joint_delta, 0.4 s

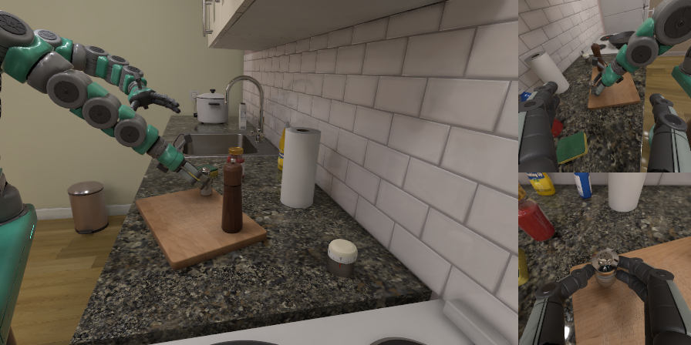R joints -27 4 -21 34 65 0 84, 607 -55 72, 75 -13 -65, -17 -99 0, 28, tips 0 -22 145, 12 23 146, -12 24 147. L joints 5 4 28 24 13 26 -27, 518 140 242, 11 -92 -38, -96 -1 -27, 126, tips 0 75 145, 12 -74 147, -12 -74 147. Camera 335 -809 380, 49 80 -33, 86 -51 4

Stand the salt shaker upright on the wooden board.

R496503509501498494497485t500513496i500491497m500488497
